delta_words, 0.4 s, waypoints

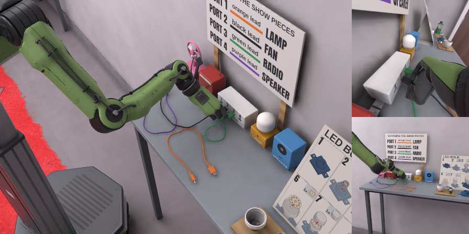R 63 1102 1009, 36 90 23, 55 0 -84, 4, tips 15 33 107, 18 59 108, 7 45 63, -10 43 56. Base. Camera 1127, -6 74 67, 100 8 0

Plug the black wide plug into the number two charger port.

R right 9 up 1 away 3 tipaway 0 close 3t505513493i502489494m500500501r500500500 B500500500
